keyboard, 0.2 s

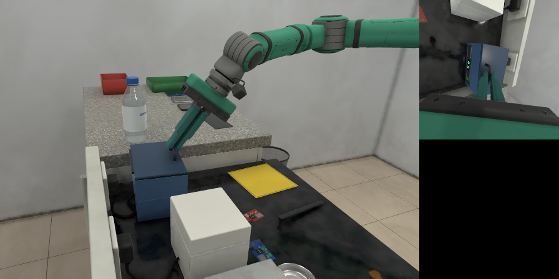R -74 310 676, -57 80 -17, -77 -59 -23, 8. Camera 462, 2 40 92, 100 -4 0

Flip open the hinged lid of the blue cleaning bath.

> a2 r4 s1
